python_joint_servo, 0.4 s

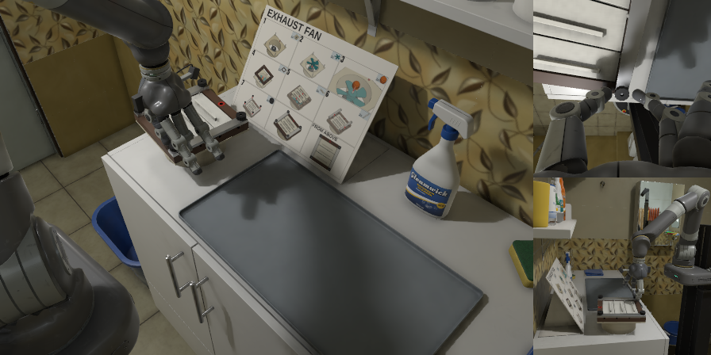R joints -69 32 -49 113 12 59 84, 485 220 125, -1 -6 -100, -7 -100 6, 34, tips 0 -30 175, 30 125 157, 0 28 178, -30 123 159. Torso joints 781. Camera 26 -463 809, 53 47 -71, 65 -76 -2
arm.servo_j([-1.207, 0.559, -0.861, 1.975, 0.207, 1.022, 1.462])
arm.gripper.move(0.034)
arm.move_thumb(0.000, -0.030, 0.175)
arm.move_index(0.030, 0.125, 0.157)
arm.move_middle(0.000, 0.028, 0.178)
arm.move_ring(-0.030, 0.123, 0.159)
torso.move(0.781)

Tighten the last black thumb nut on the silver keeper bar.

arm.servo_j([-1.168, 0.515, -0.794, 1.992, 0.153, 0.970, 1.255])
arm.move_thumb(0.000, -0.029, 0.175)
arm.move_index(0.030, 0.124, 0.157)
arm.move_middle(0.000, 0.027, 0.178)
arm.move_ring(-0.030, 0.125, 0.156)
